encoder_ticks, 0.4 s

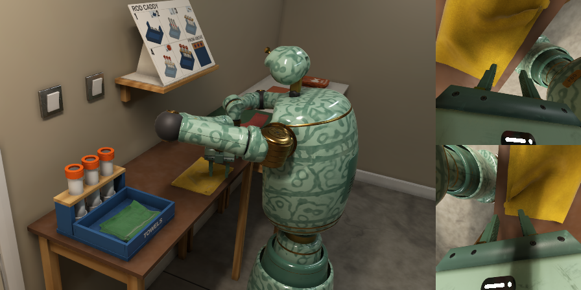R joints 84 36 -78 130 -132 113 124, 354 -90 67, -9 13 -99, 93 36 -4, 41. L joints 113 29 -109 137 106 -80 61, 335 71 60, 3 -12 -99, -93 -36 2, 49. Torso joints 244. Base. Camera -193 1317 805, 36 -83 -42, -90 -43 7
3007,2460,1164,3530,547,3334,3459,41,3339,2380,809,3602,3255,1142,2742,49,244,0,0,2048

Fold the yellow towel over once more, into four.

3086,2438,1100,3391,624,3287,3054,45,3380,2183,791,3482,3260,1160,3137,54,244,0,0,2048
